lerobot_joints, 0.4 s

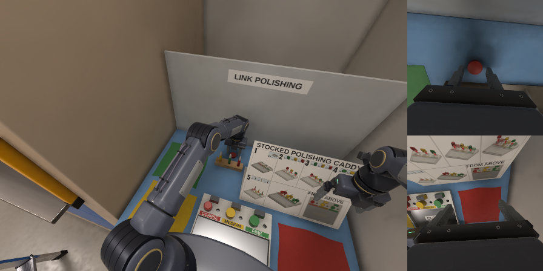R joints -18 10 -31 110 -17 58 -4, 384 -316 252, 1 0 -100, 0 -100 0, 110. L joints -14 82 -8 39 -13 64 19, 652 50 33, 0 0 -100, 0 -100 0, 52. Torso joints 592. Base. Camera 49 25 786, 65 22 -73, 32 -95 0
{"right_j1.pos": -17.9, "right_j2.pos": 10.0, "right_j3.pos": -30.9, "right_j4.pos": 110.2, "right_j5.pos": -16.9, "right_j6.pos": 57.6, "right_j7.pos": -3.8, "right_grip.pos": 100, "left_j1.pos": -14.1, "left_j2.pos": 81.9, "left_j3.pos": -8.1, "left_j4.pos": 39.5, "left_j5.pos": -12.8, "left_j6.pos": 63.7, "left_j7.pos": 18.6, "left_grip.pos": 47, "t1.pos": 592.3, "forward.pos": 0.0, "left.pos": 0.0, "turn_left.pos": 0.0}

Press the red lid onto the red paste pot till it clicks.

{"right_j1.pos": -17.9, "right_j2.pos": 10.0, "right_j3.pos": -30.9, "right_j4.pos": 110.2, "right_j5.pos": -16.9, "right_j6.pos": 57.6, "right_j7.pos": -3.8, "right_grip.pos": 100, "left_j1.pos": -13.5, "left_j2.pos": 83.7, "left_j3.pos": -8.2, "left_j4.pos": 38.7, "left_j5.pos": -12.8, "left_j6.pos": 62.5, "left_j7.pos": 18.5, "left_grip.pos": 47, "t1.pos": 592.3, "forward.pos": 0.0, "left.pos": 0.0, "turn_left.pos": 0.0}
